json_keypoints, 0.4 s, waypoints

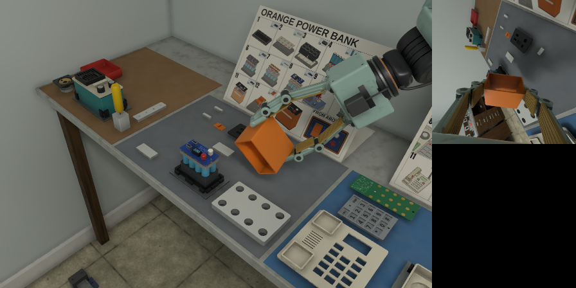R 607 -447 130, 58 53 -62, -57 -27 -77, 99. Camera 261 115 643, 52 -57 -64, -73 -69 1
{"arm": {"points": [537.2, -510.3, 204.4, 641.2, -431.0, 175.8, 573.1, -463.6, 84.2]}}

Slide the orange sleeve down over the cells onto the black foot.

{"arm": {"points": [587.1, -498.2, 225.1, 645.5, -384.6, 198.4, 643.3, -448.7, 118.2]}}
